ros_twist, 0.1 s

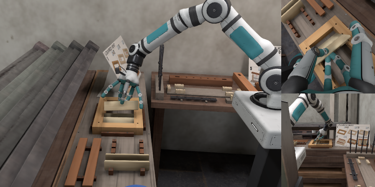R 665 -133 911, 25 55 -80, 1 -83 -56, 4, tips 0 -10 146, 89 -29 145, 6 8 147, -6 8 146, -90 -29 145. Camera 619 901 1446, -3 -90 -43, -100 2 4

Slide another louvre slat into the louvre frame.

twist: {linear: {x: 0.027, y: -0.202, z: -0.020}, angular: {x: 0.41, y: 0.02, z: 0.05}}
gripper: {position: 0.000}
thumb: {thumb_x: 0.000, thumb_y: 0.000, thumb_z: 0.000}
index: {index_x: 0.000, index_y: 0.000, index_z: 0.000}
middle: {middle_x: 0.000, middle_y: 0.000, middle_z: 0.000}
ring: {ring_x: 0.000, ring_y: 0.000, ring_z: 0.000}
little: {little_x: 0.000, little_y: 0.000, little_z: 0.000}
